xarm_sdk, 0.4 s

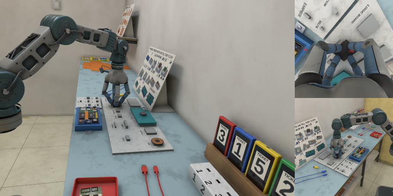R 658 14 40, 0 0 -100, 93 -37 0, 30, tips 0 -21 157, 29 0 157, 0 28 158, -28 0 158. Camera 178 -834 389, 60 74 -31, 80 -60 11
arm.set_servo_cartesian([657.6, 13.8, 39.9, 179.9, -0.1, 68.5])
arm.set_gripper_position(159)
arm.move_thumb(0.0, -20.7, 157.4)
arm.move_index(29.3, 0.0, 157.5)
arm.move_middle(0.0, 28.3, 158.0)
arm.move_ring(-27.9, 0.0, 157.9)

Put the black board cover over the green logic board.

arm.set_servo_cartesian([657.7, 13.8, 43.9, 179.9, -0.2, 68.5])
arm.set_gripper_position(80)
arm.move_thumb(0.0, -18.0, 156.2)
arm.move_index(23.8, 0.0, 155.6)
arm.move_middle(0.0, 22.1, 156.1)
arm.move_ring(-22.3, 0.0, 155.9)
